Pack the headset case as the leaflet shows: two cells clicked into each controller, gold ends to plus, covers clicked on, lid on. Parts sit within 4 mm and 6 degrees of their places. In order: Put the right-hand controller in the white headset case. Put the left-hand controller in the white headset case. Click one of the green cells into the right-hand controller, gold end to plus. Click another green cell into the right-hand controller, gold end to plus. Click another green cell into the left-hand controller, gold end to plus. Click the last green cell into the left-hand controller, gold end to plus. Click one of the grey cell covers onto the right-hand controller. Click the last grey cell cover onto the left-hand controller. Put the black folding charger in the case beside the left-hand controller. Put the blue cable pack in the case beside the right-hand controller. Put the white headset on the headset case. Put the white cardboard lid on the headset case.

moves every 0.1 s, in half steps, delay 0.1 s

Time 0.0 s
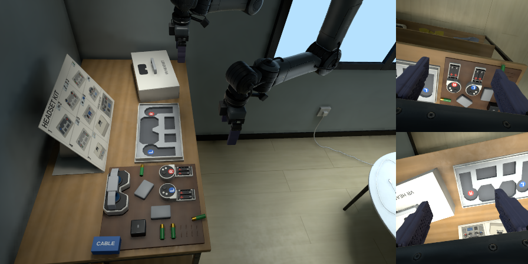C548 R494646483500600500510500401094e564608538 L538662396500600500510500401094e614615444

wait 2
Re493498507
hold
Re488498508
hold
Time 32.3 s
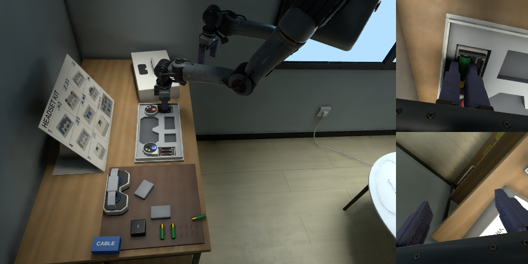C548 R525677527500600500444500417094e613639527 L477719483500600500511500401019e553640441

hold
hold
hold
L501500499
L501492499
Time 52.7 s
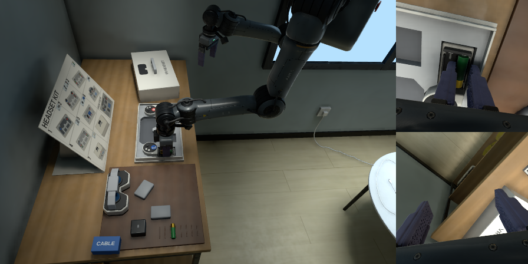C548 R525677527500600500444500417094e613639527 L484719415500600500511500401017e573647420

L503500503
L503492503
L501484501
L499480499
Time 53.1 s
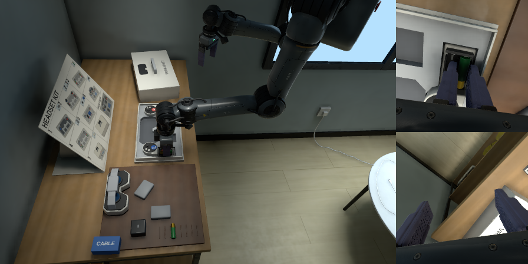C548 R525677527500600500444500417094e613639527 L485718415500600500511500401018e574647420

L499484499500500500482
hold
hold
hold
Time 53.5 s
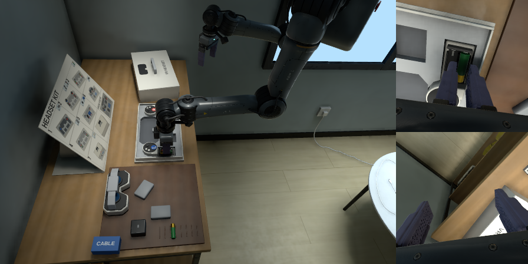C548 R525677527500600500444500417094e613639527 L485715415500600500511500401018e574647420

hold
hold
L500504500
L500510500
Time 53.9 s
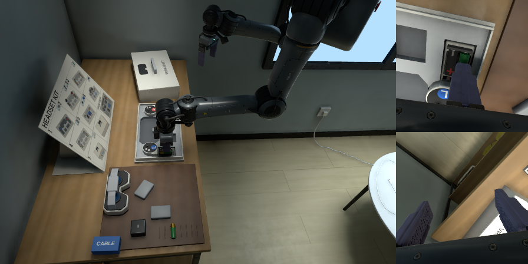C548 R525677527500600500444500417094e613639527 L485715415500600500511500401000e574647420

L500516500
L500518500
L501516501
hold
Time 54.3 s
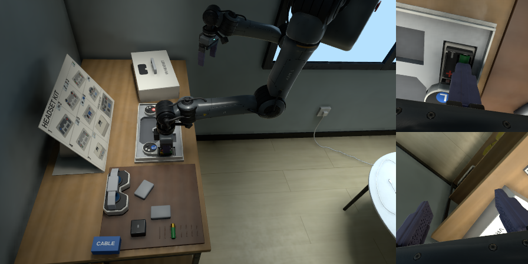C548 R525677527500600500444500417094e613639527 L484717415500600500511500401000e573647420

hold
L501498501
L502482496500502500500
L505468472500516500500
L508466442500532500500
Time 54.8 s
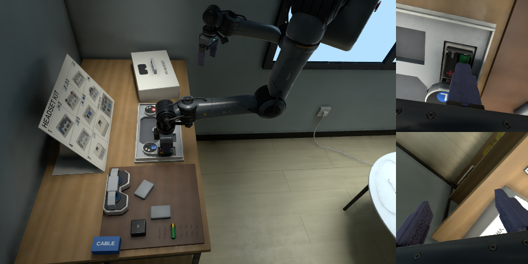C548 R525677527500600500444500417094e613639527 L485715414500600500509500400000e574647419

L514478407500550500500
L517490381500566500526
L521496369500572500500
L519498368500574500500
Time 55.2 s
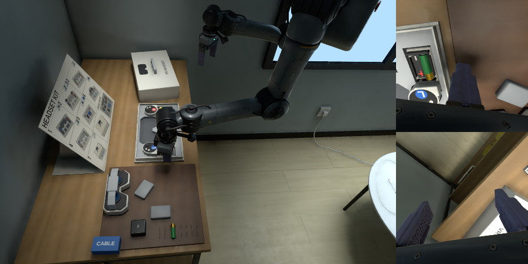C548 R525677527500600500444500417094e613639527 L488710392500600500467500406000e574647417

L518498369500574500500
L518500369500574500500
L519502368499574501500
L519502371499572501500
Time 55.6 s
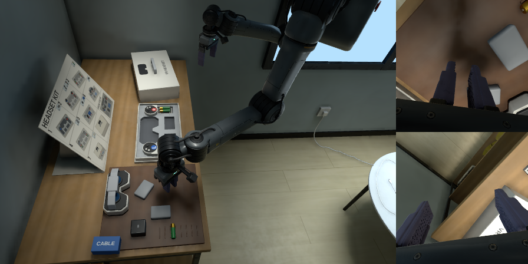C548 R525677527500600500444500417094e613639527 L492711362500600500421500439026e566645406

L518504382500566500500
L515508399500558500500
L510512430500540500500
L505512461500520500500
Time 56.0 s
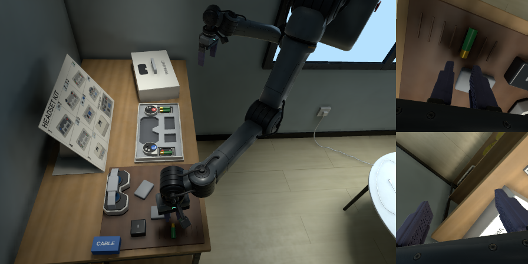C548 R525677527500600500444500417094e613639527 L496712338500600501402500483026e562640389

L502510485499508501500
L502508496
L501504499499500499500
hold
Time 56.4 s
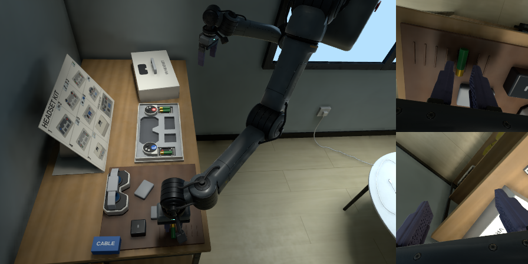C548 R525677527500600500444500417094e613639527 L497714334500600500401500489026e562639386

L499500501500500500500
hold
L500500500
hold
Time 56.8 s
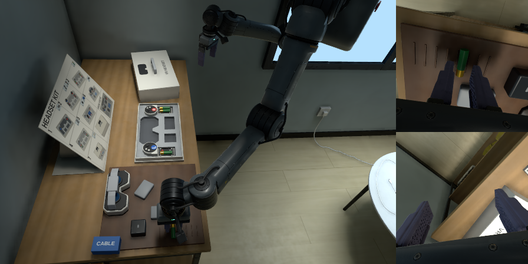C548 R525677527500600500444500417094e613639527 L496714335500600500401500489026e562639386

L500508500
L501526501500498500500
L500534500
L500530500
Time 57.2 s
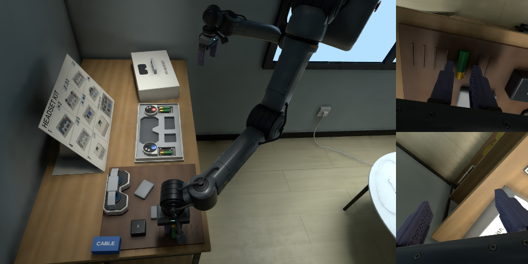C548 R525677527500600500444500417094e613639527 L496718334500600500401500488026e562638384

L500520500500500500474
L500510500500502500500
hold
hold
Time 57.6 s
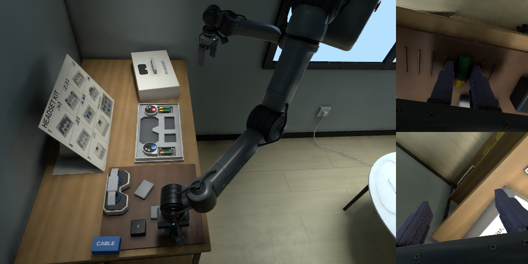C548 R525677527500600500444500417094e613639527 L496722334500600500401501489026e562637383

hold
hold
hold
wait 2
L501482501
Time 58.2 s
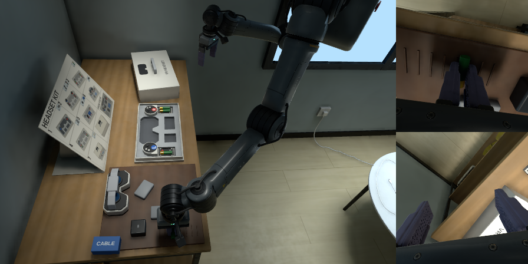C548 R525677527500600500444500417094e613639527 L496722334500600500401500489013e562637383

L499462508499496501500
L493448538496480501500
L490444576494460500500
L484458608492444499500
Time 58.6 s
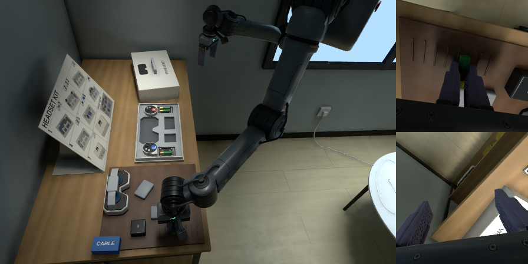C548 R525677527500600500444500417094e613639527 L496712340500600498402499478013e565642394

L481476626490434501500
L481490632489430502500
L481498635488430505500
L479500633488430508500
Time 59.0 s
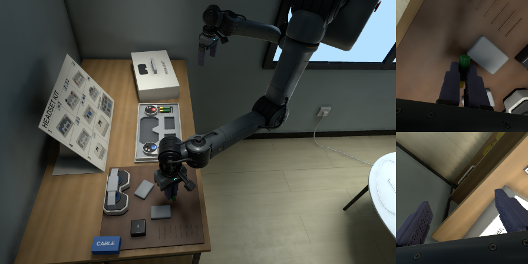C548 R525677527500600500444500417094e613639527 L491707368501599489425494434013e575646406

L479500633490430509500
L479500633488430511500
L481502632488432511500
L484508624489436512500
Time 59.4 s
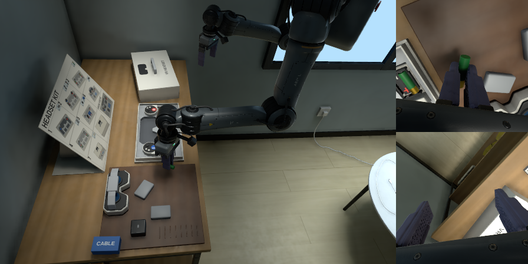C548 R525677527500600500444500417094e613639527 L487707397502598480471482406013e575645402

L486510608489444512500
L490512576494462508500
L492514542497478505500
L497510518500490503500
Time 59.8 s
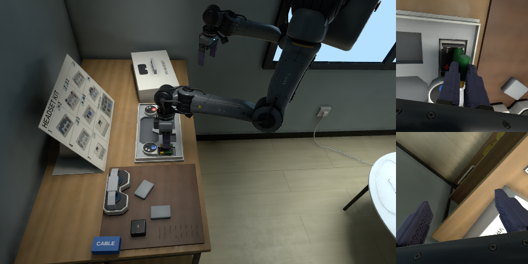C548 R525677527500600500444500417094e613639527 L484710418503597474507474404013e567645403

L500506506
hold
L499500501500500500500
hold
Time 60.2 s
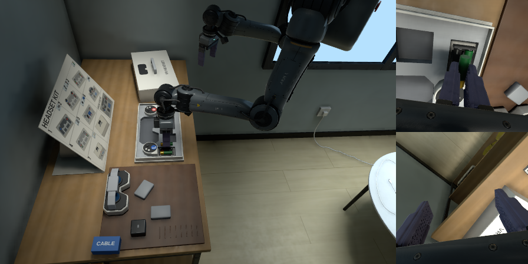C548 R525677527500600500444500417094e613639527 L484711419503597475510474404013e567645403

hold
L499518499
L497534500500502500500
L499534501
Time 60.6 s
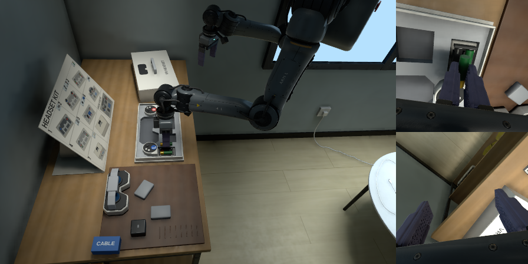C548 R525677527500600500444500417094e613639527 L484714419503597474510474404013e566645404

L501526501
L500514500
hold
hold
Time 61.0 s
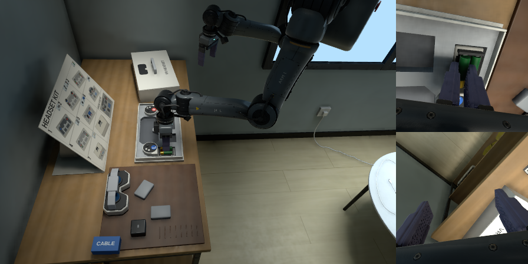C548 R525677527500600500444500417094e613639527 L484718419503597474509474404013e566645405

L500500500500500500510
L500500500500500500505
hold
hold
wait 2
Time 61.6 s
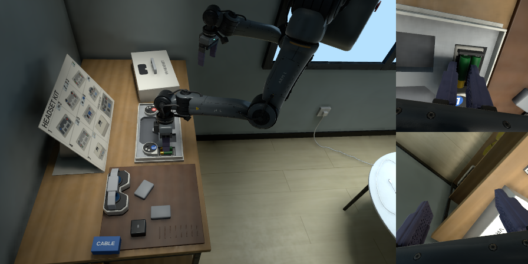C548 R525677527500600500444500417094e613639527 L484718419503597474509474404018e566645405

L500494500501500501500
L498482504503500500500
L500480506511500501500
L499486501527500503500
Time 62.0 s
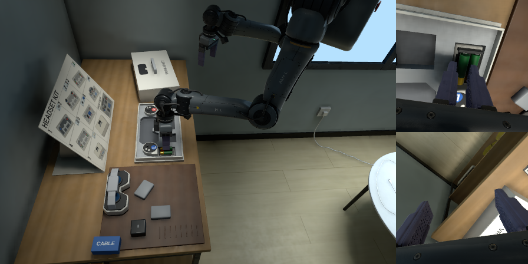C548 R525677527500600500444500417094e613639527 L483715420502598478510478403018e567645406

L502494496534500502500
L503498497530500503500
L499498499518500503482
hold
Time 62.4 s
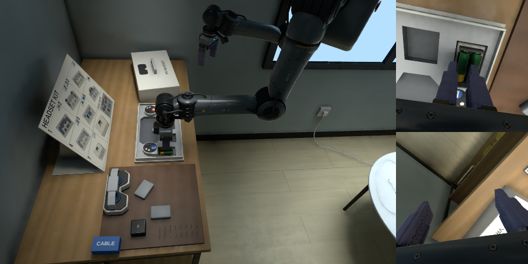C548 R525677527500600500444500417094e613639527 L484714420500600500510500400018e573647419

hold
L501500499
hold
hold
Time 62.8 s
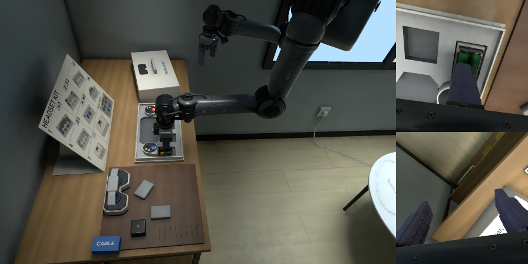C548 R525677527500600500444500417094e613639527 L484714419500600500510500400000e573647419

L500504500
L500512500
L500520500
L500522500
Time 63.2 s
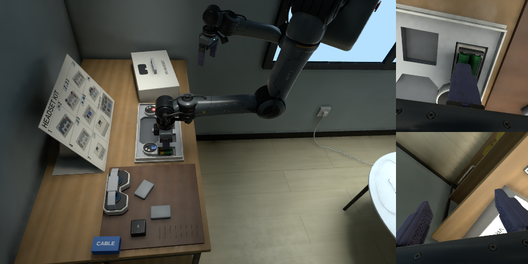C548 R525677527500600500444500417094e613639527 L484717419501600500510500400000e573647419

L500518500
L500514500
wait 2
L500496500
L499478496501498501500
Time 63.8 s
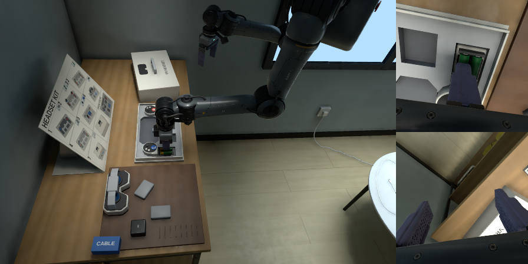C548 R525678527500600500444500417094e613639527 L484717419501600500510500400000e573647419

L491462478501486501500
L482460452500470500540
L470472417500450500540
L461486387500432500540
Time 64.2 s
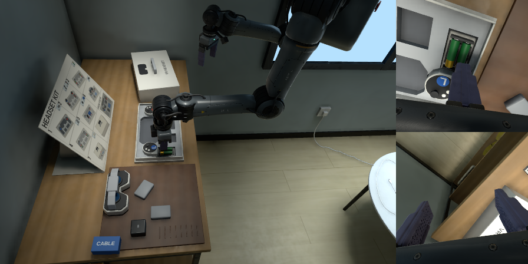C548 R525677527500600500444500417094e613639527 L480710409500600500532500405000e570647418

L459496376500424500540
L456500376499424499540
L460504386497430500530
L466506402499438501500
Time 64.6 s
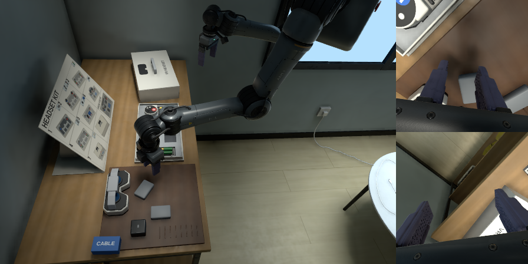C548 R525677527500600500444500417094e613639527 L471709382500600500578500438056e554643413

L478514434500458500500
L488516462499478499500
L495512486497490500500
L499508496
